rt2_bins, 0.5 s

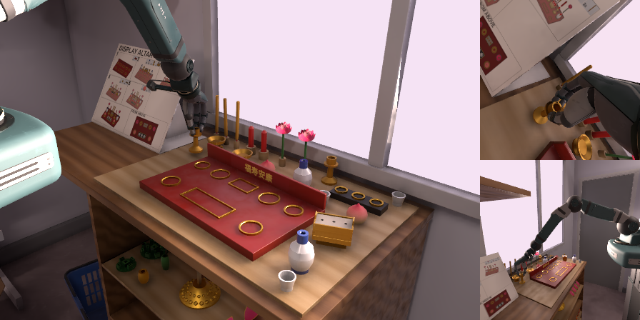R 731 98 90, 0 0 -100, 99 12 0, 18, tips 15 26 124, 24 59 126, 6 59 124. Base. Camera -196 -553 509, 80 43 -42, 48 -88 1

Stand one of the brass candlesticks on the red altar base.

0 128 128 135 128 128 128 246 129 130 127 128 127 128 128 127 128 128 128 128
